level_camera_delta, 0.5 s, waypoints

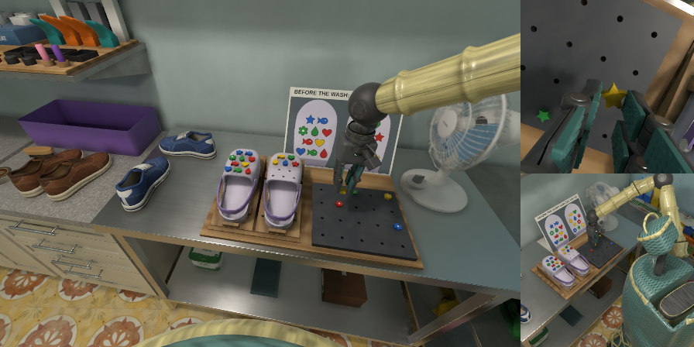R 233 452 463, 1 100 -1, -100 1 6, 22. Base. Camera 614, 0 67 74, 100 0 0

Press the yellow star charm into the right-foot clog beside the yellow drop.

R382474571500484501494 B500500500
